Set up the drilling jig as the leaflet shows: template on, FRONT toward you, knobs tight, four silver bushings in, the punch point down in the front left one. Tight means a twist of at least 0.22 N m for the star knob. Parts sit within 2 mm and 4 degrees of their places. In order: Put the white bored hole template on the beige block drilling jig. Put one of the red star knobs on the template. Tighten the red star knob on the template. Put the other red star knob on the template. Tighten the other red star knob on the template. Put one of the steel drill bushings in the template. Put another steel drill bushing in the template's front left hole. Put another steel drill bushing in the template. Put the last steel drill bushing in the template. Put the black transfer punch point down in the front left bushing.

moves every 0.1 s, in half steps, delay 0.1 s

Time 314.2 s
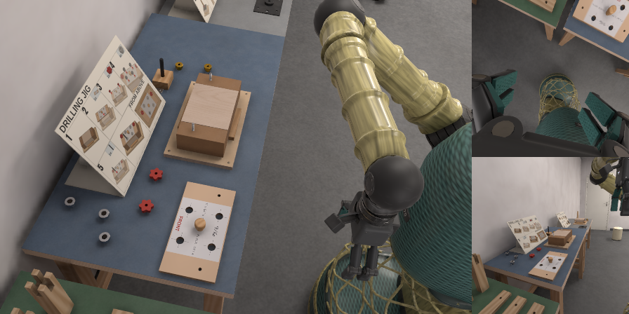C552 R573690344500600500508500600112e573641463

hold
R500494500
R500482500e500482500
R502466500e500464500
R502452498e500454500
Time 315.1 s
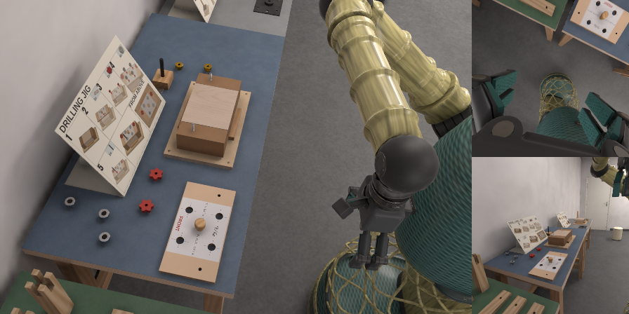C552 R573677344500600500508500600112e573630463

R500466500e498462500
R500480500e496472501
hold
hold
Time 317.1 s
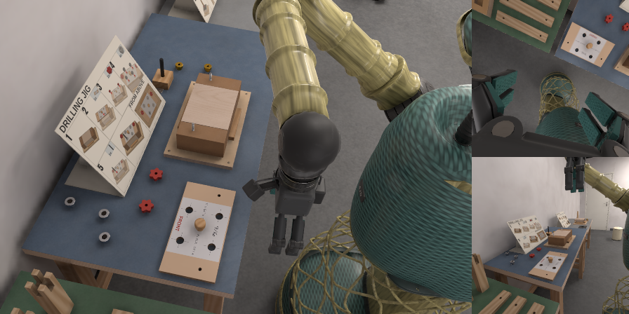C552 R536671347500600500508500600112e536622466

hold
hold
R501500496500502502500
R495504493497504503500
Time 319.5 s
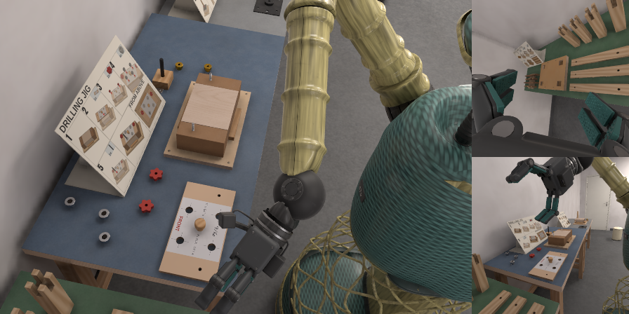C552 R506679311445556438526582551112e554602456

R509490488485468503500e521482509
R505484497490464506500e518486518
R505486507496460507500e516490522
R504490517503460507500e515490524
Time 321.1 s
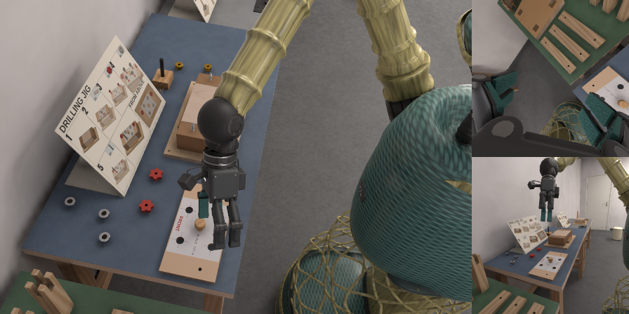C552 R506693355502587450474549583112e568593471

R475516601536498502500e513492507
R476510597534500502500e513492507
R478506589533500501500e512494503
R480504582531502501500e510496502
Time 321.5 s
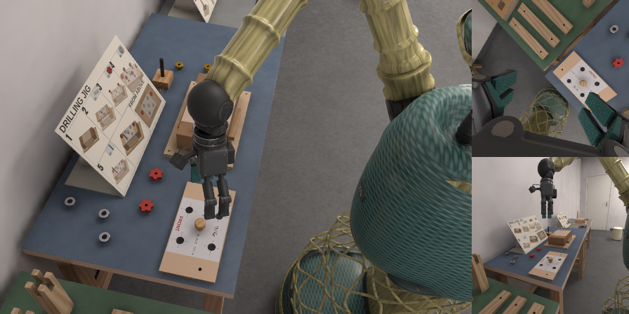C552 R501696376502596474472526593112e570591474

R482502572528502502500e508496502
R484498562524504501500e506494499
R488496553520504502500e506496499
R491496541516502502500e506496499
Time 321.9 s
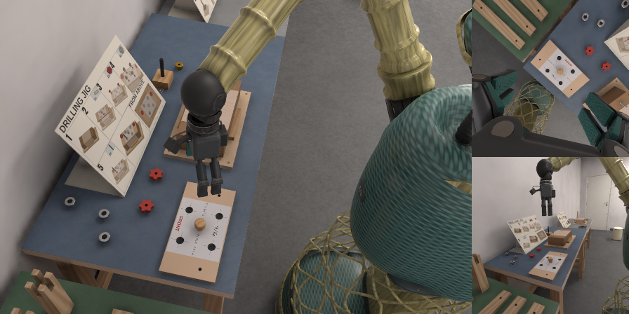C552 R497696392501600492475508596112e572591476

R493498529512500501500e504498499
R496498518508500500500e502498498
R498498508
hold
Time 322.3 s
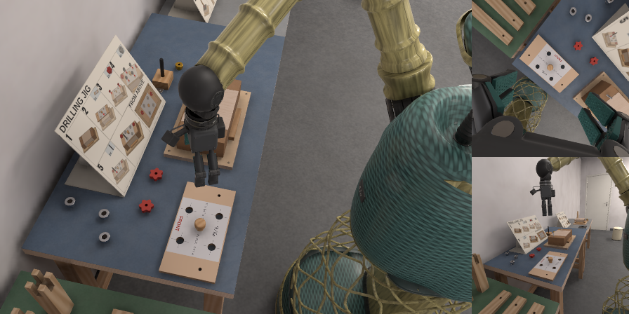C552 R496696398500600500475500597112e573590476

hold
hold
R500514498500500500460
R500532498500500500460
R500562498500500500460
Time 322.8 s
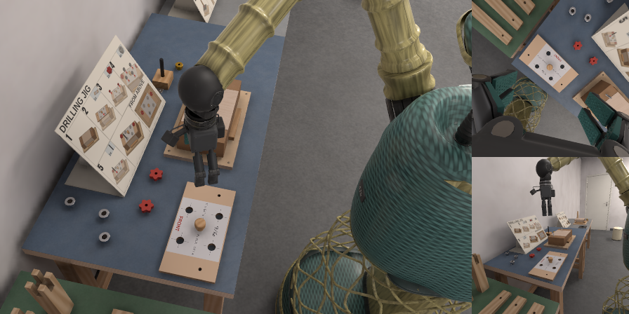C552 R496697398500600500475500597109e572590476

R500586498500500502466e469518485
R502606498e459524481
R502616500e452530475
R502620500e450532468
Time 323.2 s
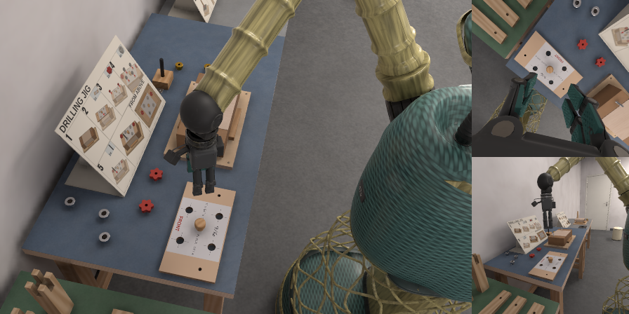C552 R496714397500600500475500597058e566594472

R500618500e449536464
R500610498e451536464
R502602500
R502584500
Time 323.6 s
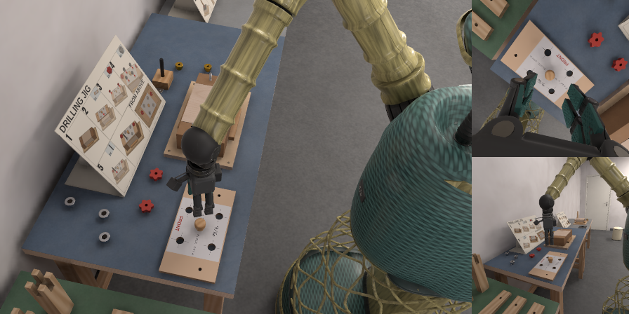C552 R496740397500600500475500597058e554602465

R500564500
R500542500
R500524500
R502510500
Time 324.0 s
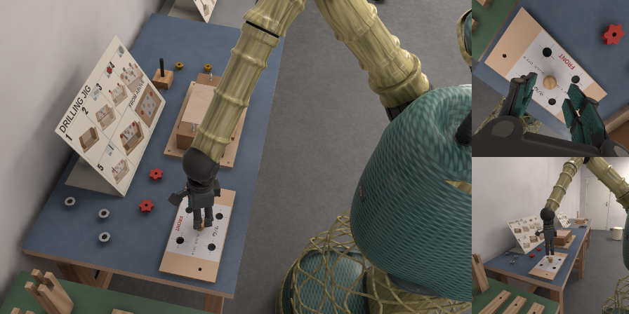C552 R496755397500600500475500597058e548608459

hold
hold
hold
R500512498
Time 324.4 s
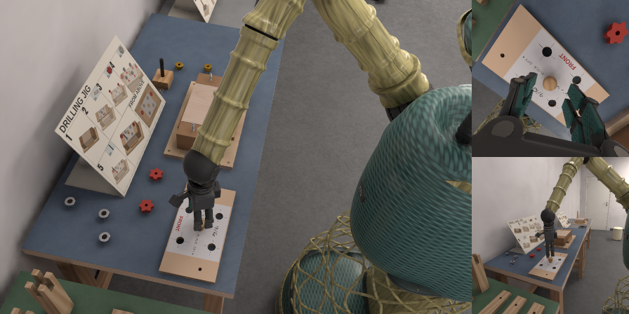C552 R496756398500600500475500597058e547608458

R500524498
R500534498e481520494
R500538500e479524493
R502540500e480522487
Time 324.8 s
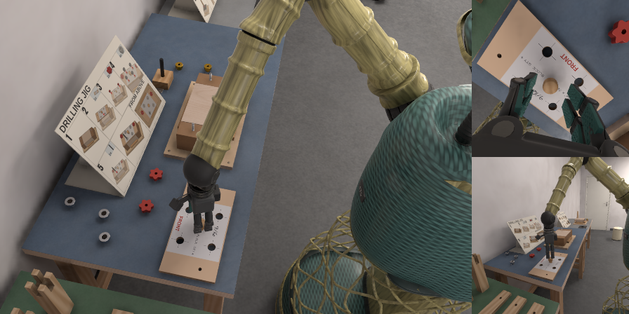C552 R496761397500600500475500597058e545611456

R500536500498500500500e483518484
R500526498e489514487
R500516498500500500500e494510492
R502508500
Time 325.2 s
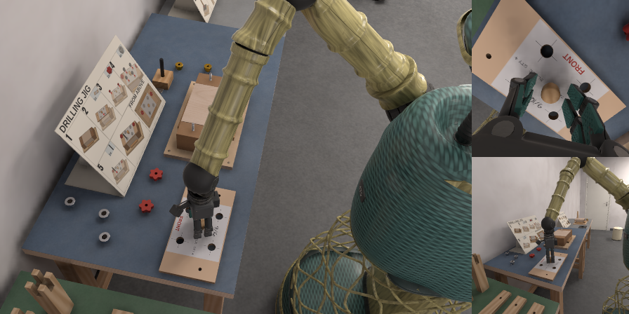C552 R496768397500600499475501597058e541615454

hold
hold
hold
R500498500500500500460
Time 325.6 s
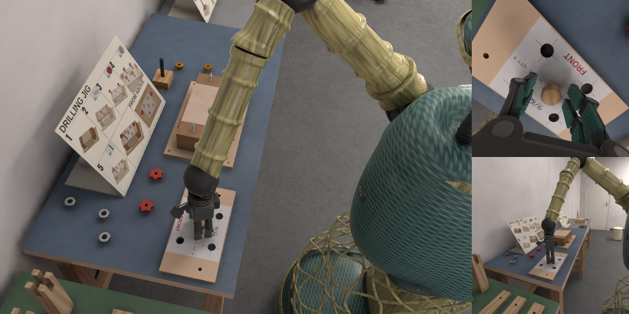C552 R497769397500600500475500597058e541615453

R500498500500500500460
R500500500500500500460
R500500500500500500461
hold
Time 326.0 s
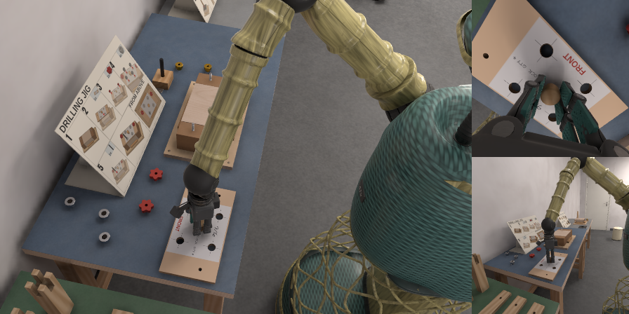C552 R497769397500600499475501597029e541615453

hold
R500492500
R500480500
R501452504500496500500
R502424509500488500500
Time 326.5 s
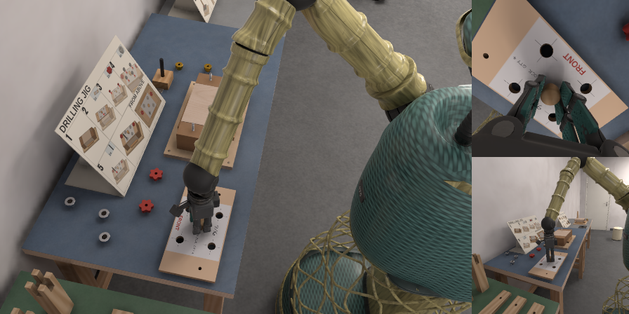C552 R497767397500600500475500597029e542614454

R501406523500474500500
R501404541500456500500e534474604
R501418560500438500500e529492627
R504438575500424498500e523510636
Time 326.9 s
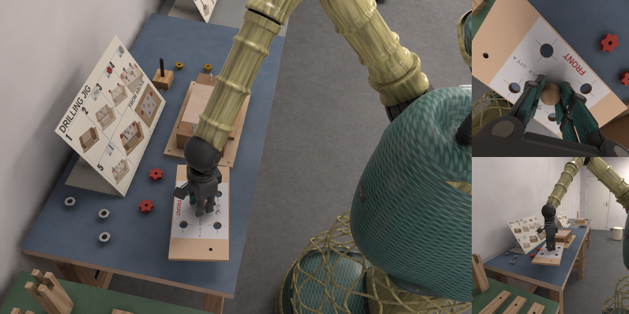C552 R497748404500600500451500587029e549607469

R504458581500416498500e518524637
R504470583500414500500
R504480583500414500500
R504482581500414498500e523546618
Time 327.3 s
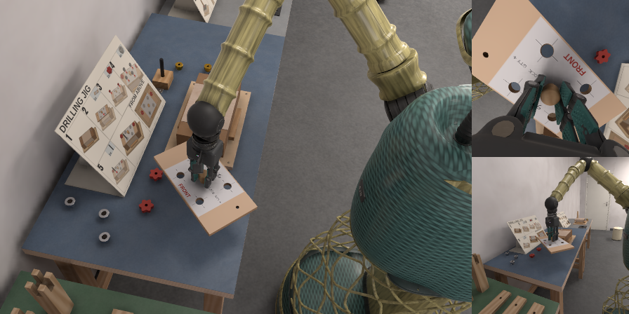C552 R498739421500600500409500541029e554611498

R504482581500414498500e526550614
R504482581500414500500e531548607
R504482583500414500500e537548601
R504482581500414498500e539550593
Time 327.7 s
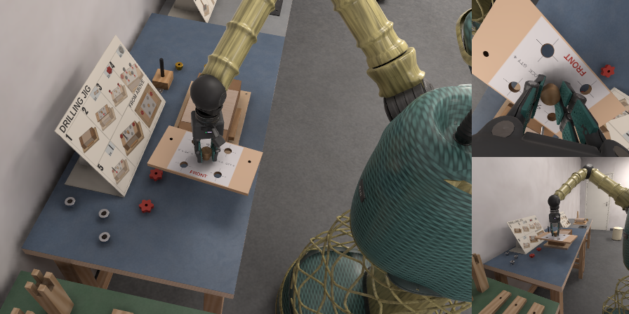C552 R499736439500600500403500476029e560621522

R504482581500414498500e544550588
R504482581500414500500e547548582
R506482581500412500500e550548579
R506482581502414500500e549548573
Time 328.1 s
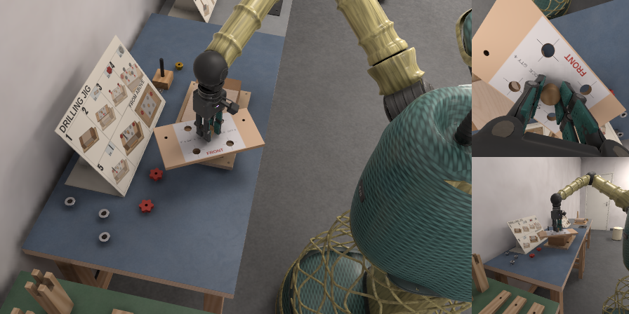C552 R500733457500600499439500421029e570632542

R504484581502416500500
R503488579500416498500
R503496570500424498500
R503508558500438500500e532544540
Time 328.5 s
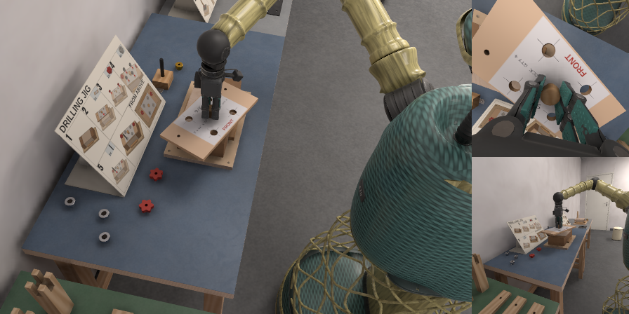C552 R501730475500600500499500400029e581642557

R501514539500458500500
R500518518500480500500
R502512502
hold
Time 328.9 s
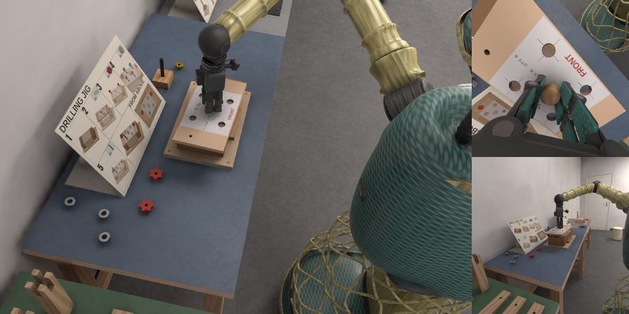C552 R502734482500600499525499403029e586650563

hold
hold
R500498500
R499498506
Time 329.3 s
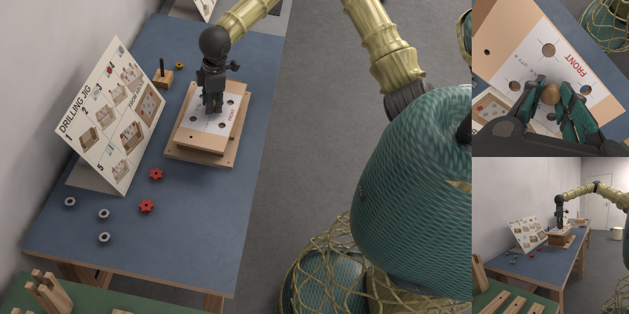C552 R502734482500600500525500403029e586650563

R500498520500498500500
R499498543500496502500
R496498565500494502500
R496498571500494502500e540534532
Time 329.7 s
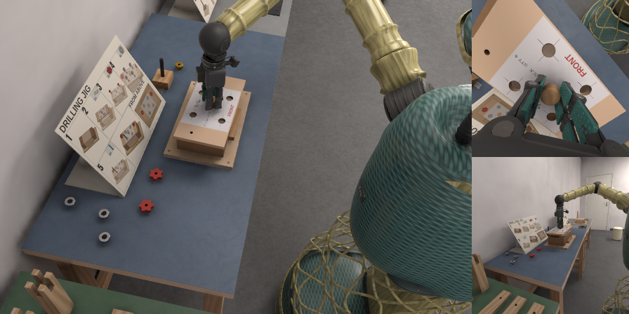C552 R501735489499600499527500404029e589652565

R496500563
R496502544502498502500
R499504524
R500504510
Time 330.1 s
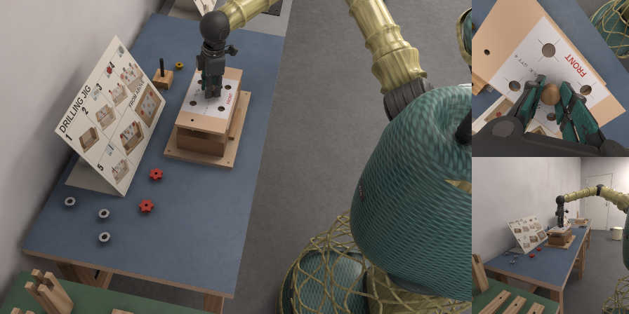C552 R501736501498600499530500405029e596658571

hold
hold
R500496498500498500500
hold
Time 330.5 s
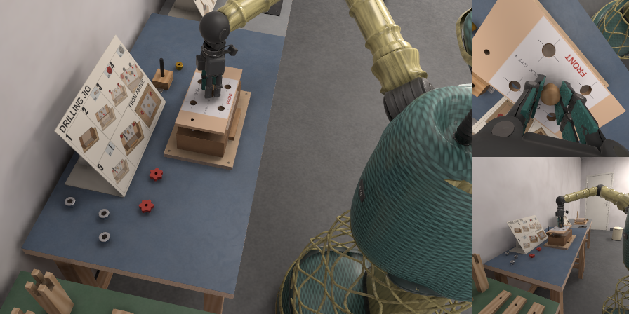C552 R500736502498600500530500405029e597658571

hold
R502502498498502500500
R503506497
R501508496
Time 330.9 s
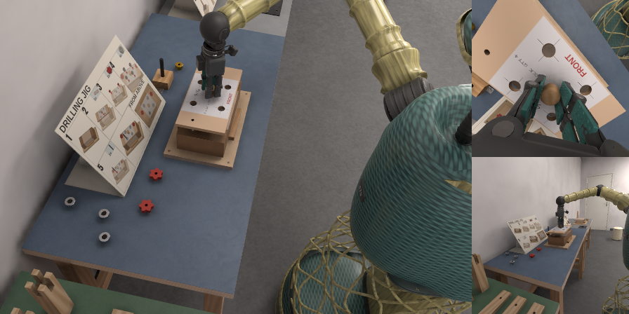C552 R501737502498600499530499405029e597659572

R500508498
R500504498
hold
hold
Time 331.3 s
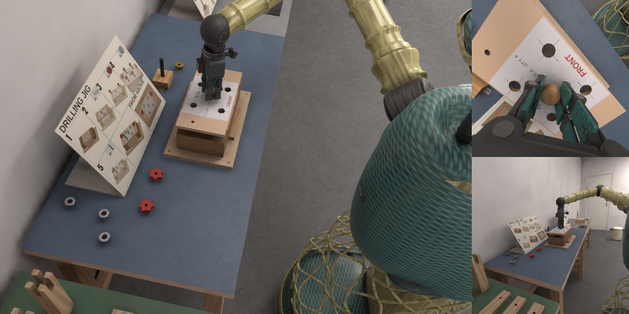C552 R501739502498600499530499405029e597659572

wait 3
R501494496
hold
hold
R499504496
R501516496
R501526496
R501528496
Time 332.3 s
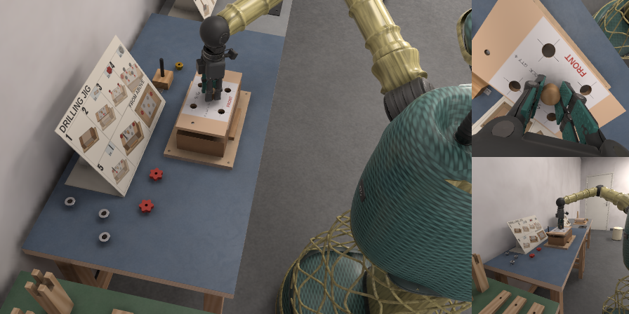C552 R501741501498600499530500405029e596659572

R501520496
R501512496
hold
hold
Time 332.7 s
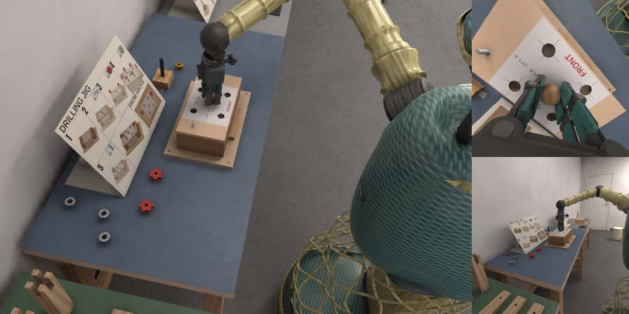C552 R501746501498600499530500404029e595660572

hold
R499500496500500500529
hold
hold
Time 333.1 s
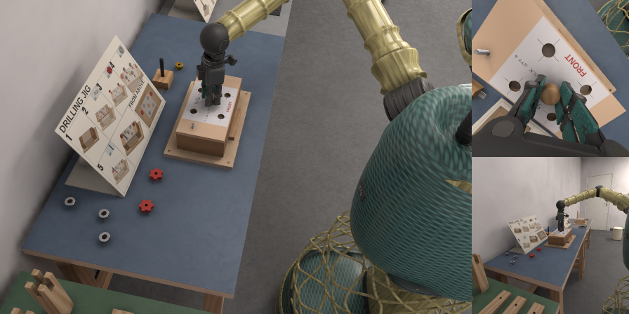C552 R501746501498600499529500404034e595660571

hold
R502500500
hold
R500492498e505508505
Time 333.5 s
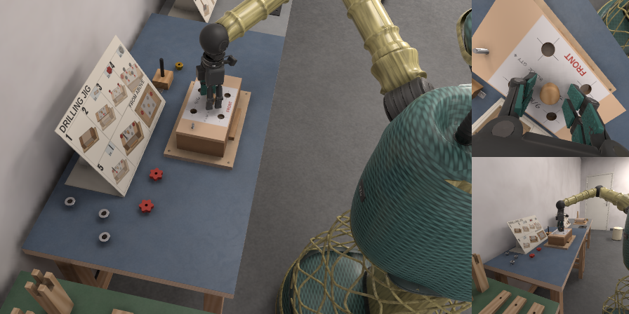C552 R501746501498600499529499404058e595660571

R500476498e507502504
R500450498
R495418493500498500500
R485402476
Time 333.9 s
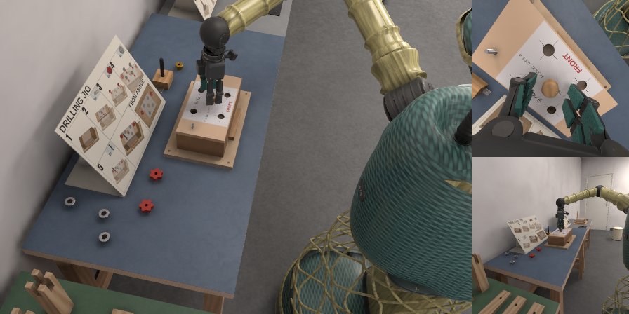C552 R501738501498600499530499404058e596660572

R469404454500496502500e470452469
R452438430500494502500e444454457
R440488411500494502500e419460443
R436532404498494502500e404474435
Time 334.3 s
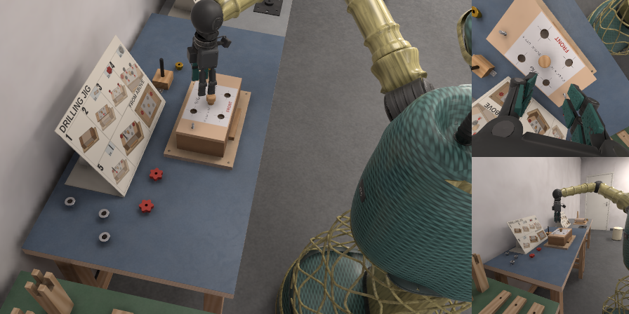C552 R493722490497600498533499406058e590650565

R435558406498492502500e403490437
R439568406497492503500e406500436
R441570409499494506500e408508434
R441570409499494506500e411514433
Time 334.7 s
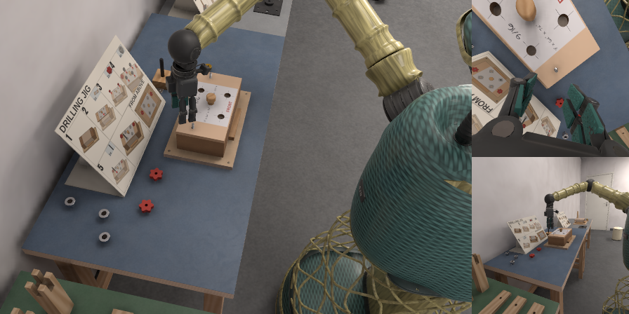C552 R479734470496600497538499407058e569646551

R441572409497492503500e413520431
R444572414497494503500e419526433
R448572421499494506500e427528434
R457568435e439530443
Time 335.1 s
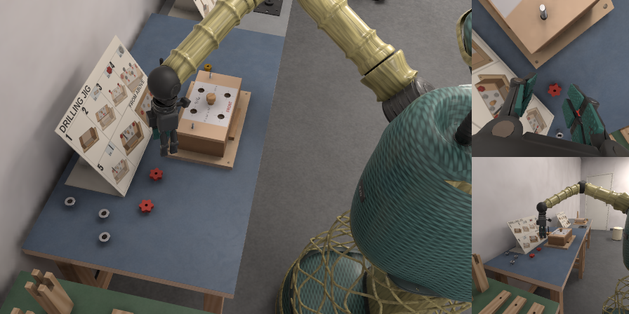C552 R466749451494600496542499409058e550650536

R468562452499496504500
R482550471
R492536490
R500520500
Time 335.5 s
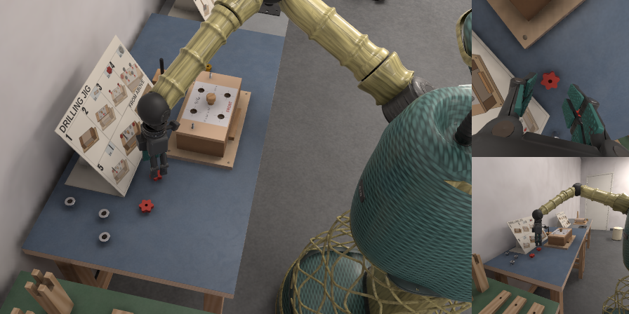C552 R460761442493600496544500410058e539656525

R502508500
hold
hold
R500500500
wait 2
R500502502
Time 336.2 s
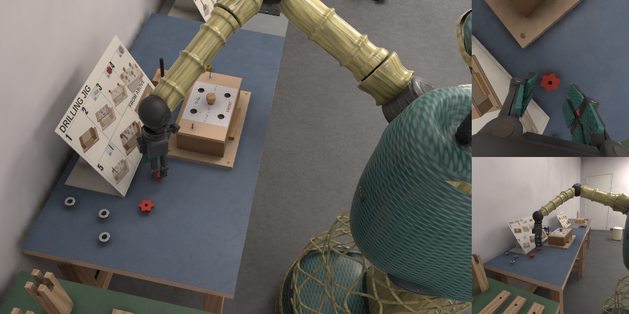C552 R460763442492600496544500410058e538657525

hold
hold
hold
R500512500
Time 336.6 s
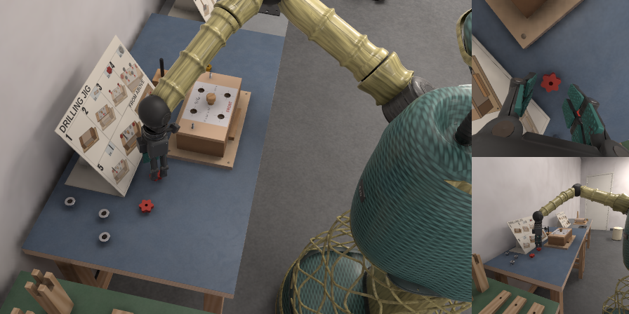C552 R460763442492600496544500410058e538657525

R500528500
R500540500498498500500e491524502
R500542500e491526502
R502534500e492520500
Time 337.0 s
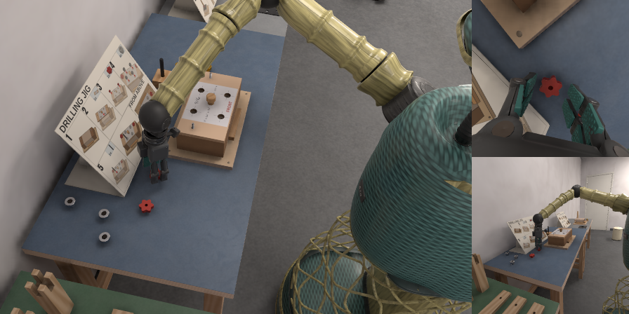C552 R460769442493600495545499411058e537660525

R502520500e495508497
R500508498e498504500
hold
R500500500
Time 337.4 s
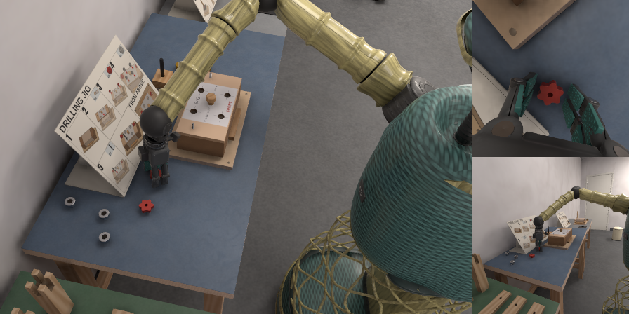C552 R460773442493600495545499411058e536662525

hold
R500500500500500500460
R500500498500500500460
R500500500500500500460
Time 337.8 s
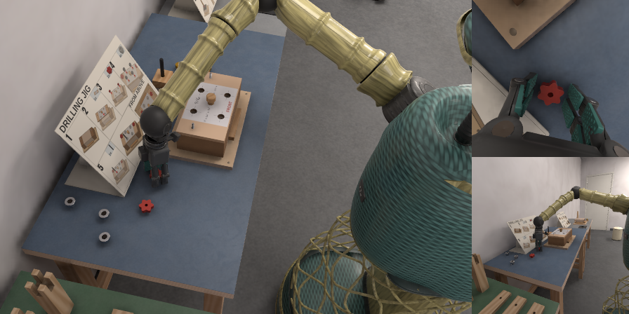C552 R460773443493600495545499411050e536663525

R500500500500500500460
R500496500
R500484498
R502464500
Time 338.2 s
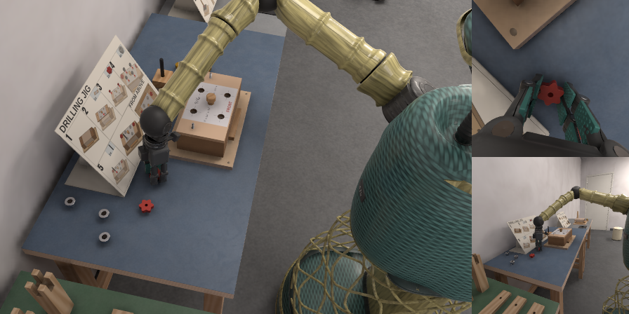C552 R460773443493600495545499411037e536662525

R505430507e522468513
R507402516502502500500e534456522
R515390534500504500500e547454535
R523392552500504498500e559456548
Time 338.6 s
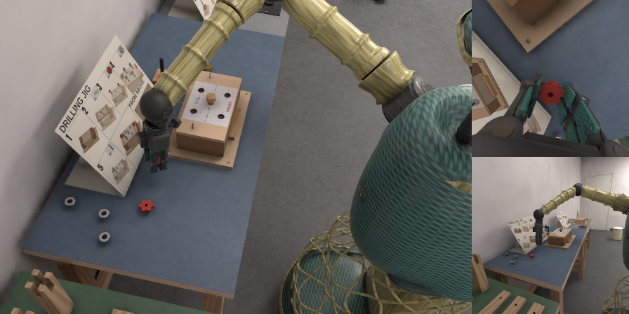C552 R461757445492600495544499410037e541656528

R533410579500506498500e571468565
R541432599500508498500e581480576
R546458613500510500500e586496581
R549476618500510500500e590508582
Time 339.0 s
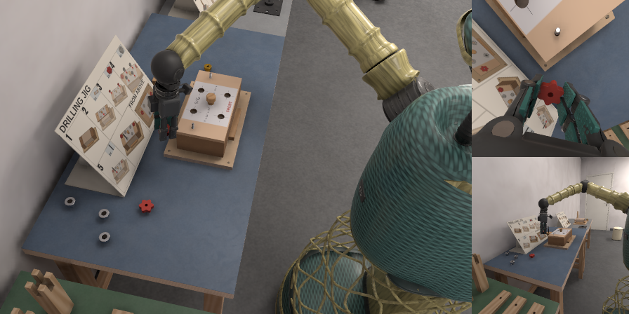C552 R469739463492600495540499408037e556649541

R551486620500510498500e591516580
R553490620502510498500e592524576
R553492620502510498500e594532572
R553492620502510498500
